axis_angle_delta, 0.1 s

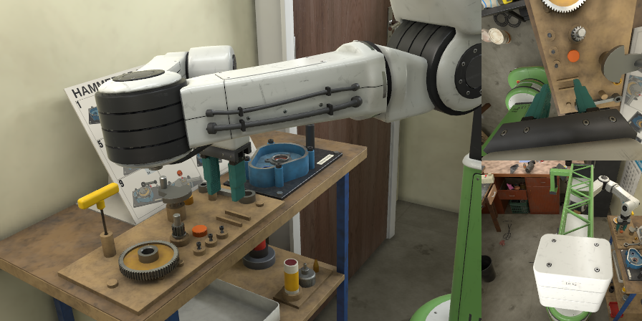R 376 -366 951, -2 0 -100, 11 -99 0, 46. Base. Camera 983 283 1376, -65 -65 -38, -68 73 -7

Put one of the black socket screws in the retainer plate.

position: 2.4 0.9 -1.1; rotation: 0.65 -0.76 -0.04 0.8
base: 0.0 0.0 0.0
